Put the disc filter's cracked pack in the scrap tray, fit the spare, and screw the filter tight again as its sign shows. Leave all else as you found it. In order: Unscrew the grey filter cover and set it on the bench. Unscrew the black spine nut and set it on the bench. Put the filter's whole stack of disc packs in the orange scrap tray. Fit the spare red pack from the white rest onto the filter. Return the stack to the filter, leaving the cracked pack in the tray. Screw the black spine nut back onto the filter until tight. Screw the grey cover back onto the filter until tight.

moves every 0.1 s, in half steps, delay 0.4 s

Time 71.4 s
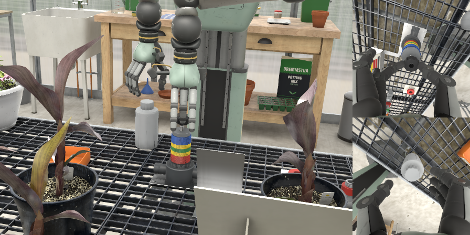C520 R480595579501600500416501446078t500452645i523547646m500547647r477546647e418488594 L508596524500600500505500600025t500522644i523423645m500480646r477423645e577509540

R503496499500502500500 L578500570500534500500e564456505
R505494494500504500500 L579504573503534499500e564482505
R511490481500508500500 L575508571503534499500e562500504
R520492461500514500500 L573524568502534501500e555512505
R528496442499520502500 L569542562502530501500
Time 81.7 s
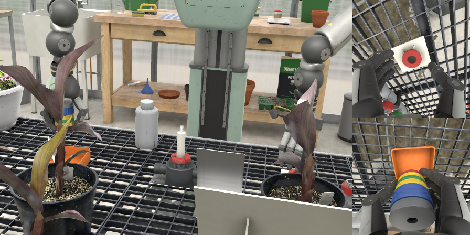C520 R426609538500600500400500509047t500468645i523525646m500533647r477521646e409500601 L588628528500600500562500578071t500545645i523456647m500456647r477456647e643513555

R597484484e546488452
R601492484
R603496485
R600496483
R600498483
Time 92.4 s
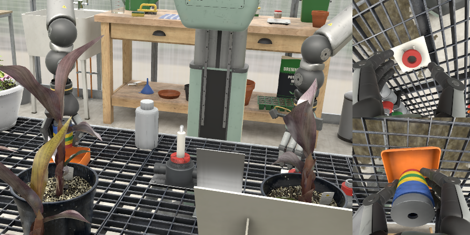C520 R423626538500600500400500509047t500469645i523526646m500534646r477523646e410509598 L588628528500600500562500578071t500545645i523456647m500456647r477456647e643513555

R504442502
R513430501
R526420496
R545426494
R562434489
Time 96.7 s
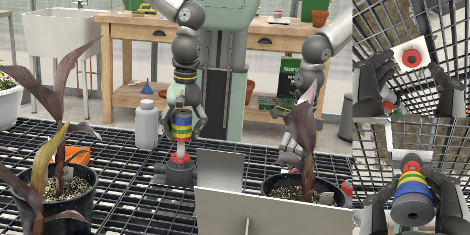C520 R508614523500600500400500509047t500469645i523526646m500534646r477523646e459508568 L588628528499600500562500578071t500545645i523456647m500456647r477456647e643513555

R499520502
R499518502
R498510504
hold
hold
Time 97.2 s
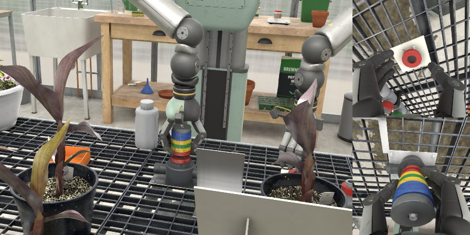C520 R508622522500600500400500509047t500469645i523526646m500534646r477523646e461513567 L588628528499600500562500578071t500545645i523456647m500456647r477456647e643513555

Rt500512498i500494499m500490499r500497500
Rt500504500i500498500m500497500r500499500
Rt500499500i500501500m500501500r500501500
R498502504
R497506503501500503500i500501500m500501500r500501500
R497508503501500507500t500499500i500501500m500501500r500501500
R497506503t500497500i500503500m500503500r500503500
R497502501500500504500t500493500i500509500m500506500r500511500
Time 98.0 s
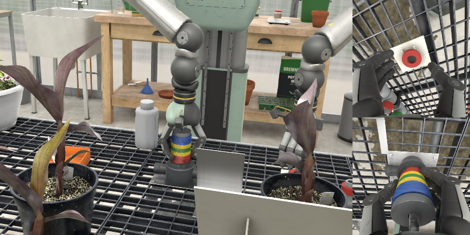C520 R508624522500600500400500509050t500468645i523527646m500535647r477523646e461514567 L588628528499600500562500578071t500545645i523456647m500456647r477456647e643513555

R497500503t500493500i500510500m500507500r500515500
Rm500504500r500511501
Rm500501500
R499498502t500499500i500501500m500499500
Rt500502500i500498500m500498500r500498500
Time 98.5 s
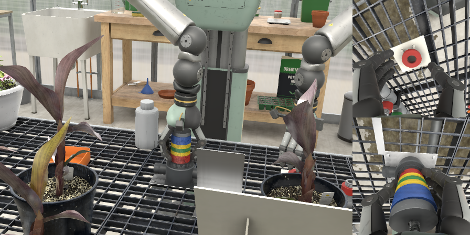C520 R507625522496600501400495509061t500462645i523535646m500540647r477533646e465515567 L588628528499600500562500578071t500545645i523456647m500456647r477456647e643513555

Rt500506500i500495500m500495500r500494500
R499500502498498499500t500509500i500491500m500492500r500491500
Rt500511500i500489500m500490500r500489500
Rt500511500i500489500m500489500r500490500
Rt500499500i500495500m500496500r500494500
Rt500502499i500501500m500499499r500499499
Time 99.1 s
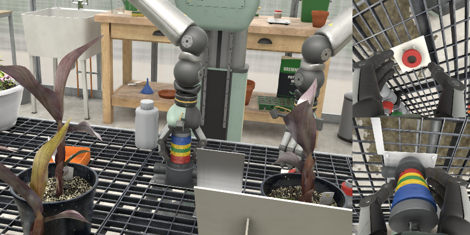C520 R507625522496600500400496509058t500463645i523535646m500539647r477535647e464515567 L588628528499600500562500578071t500545645i523456647m500456647r477456647e643513555

Rt500509498i500497499m500496499r500498499
Rt500517496i500494499m500493499r500495499
Rt500521494i500491498m500490498r500492498
R498498504t500519495m500489498
R498494504i500490497r500492498
R498490504
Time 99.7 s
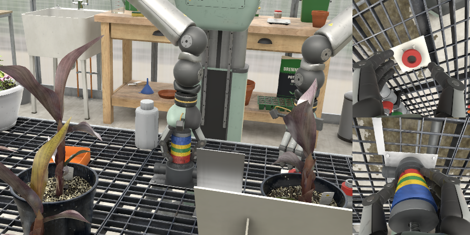C520 R507626522496600500400496508048t500468645i523527647m500534647r477525646e464515567 L588628528499600500562500578071t500545645i523456647m500456647r477456647e643513555

R498484504m500488498
R498478504
R497476503
R497478501
R498484504
R498492504
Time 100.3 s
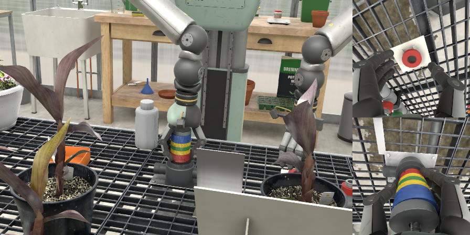C520 R507624522496600500400496508047t500469645i523526646m500534647r477523646e463513567 L588628528499600500562500578071t500545645i523456647m500456647r477456647e643513555

hold
hold
R498486504
R498472504
R497456503
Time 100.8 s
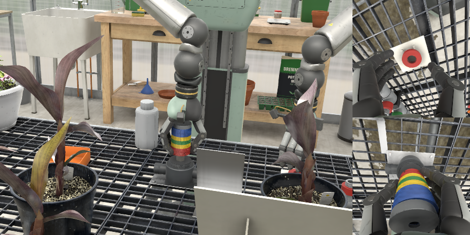C520 R507620522496600500400496508047t500469645i523526646m500534647r477523646e463512567 L588628528499600500562500578071t500545645i523456647m500456647r477456647e643513555

R498442504
R498432504
R497434503
R497442503
R494456504
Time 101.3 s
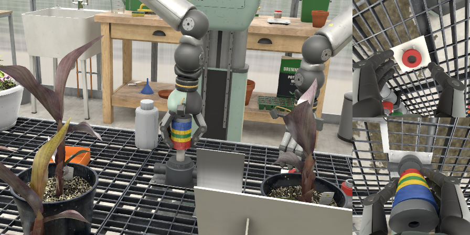C520 R507610522496600500400496508047t500469645i523526646m500534647r477523646e461506567 L588628528499600500562500578071t500545645i523456647m500456647r477456647e643513555

R478468505
R458476510
R436486515
R421494519
R405496521502502501500
